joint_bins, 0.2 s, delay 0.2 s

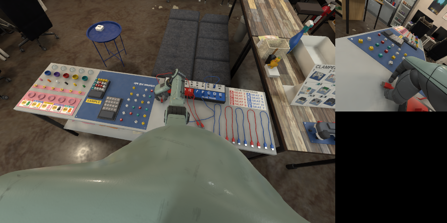R joints -8 37 44 34 -86 -92, 633 186 20, -6 -6 -100, -12 99 -5, 11, tips 20 35 148, 21 78 150, 8 52 89, -13 48 79. Torso joints 660. Base. Camera 93 15 891, 45 11 -88, 23 -97 0

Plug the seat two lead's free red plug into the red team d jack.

128 128 128 128 128 128 12 128 131 129 128 123 128 128 128 128 128 128 128 128 128 128 128
